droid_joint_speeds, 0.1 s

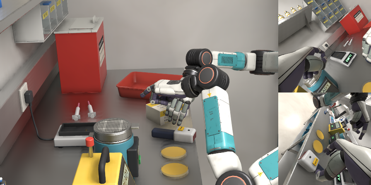R joints 25 70 -16 124 90 -63 -39, 440 -245 984, 27 0 -96, 31 95 8, 63, tips 15 9 122, 21 86 123, 4 86 123, -12 87 120, -28 88 105. L joints 55 10 -47 122 13 -91 38, 520 -87 1091, 42 -19 -89, -80 38 -46, 0, tips 33 -78 94, 29 -110 116, 5 -29 74, -8 -26 68, -19 -28 64. Torso joints 396. Camera 497 1218 1655, 5 -93 -36, -100 -4 -4

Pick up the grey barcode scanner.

[0.06, 0.04, 0.05, 0.03, 0.06, -0.03, 0.03, 0.33, 0.000, 0.000, 0.000, 0.000, 0.000, 0.000, 0.000, 0.000, 0.000, 0.000, 0.000, 0.000, 0.000, 0.000, 0.000, 0.03, -0.10, 0.08, 0.03, -0.03, -0.12, -0.09, 1.00, 0.000, 0.000, 0.000, 0.000, 0.000, 0.000, 0.000, 0.000, 0.000, 0.000, 0.000, 0.000, 0.000, 0.000, 0.000, -0.075]
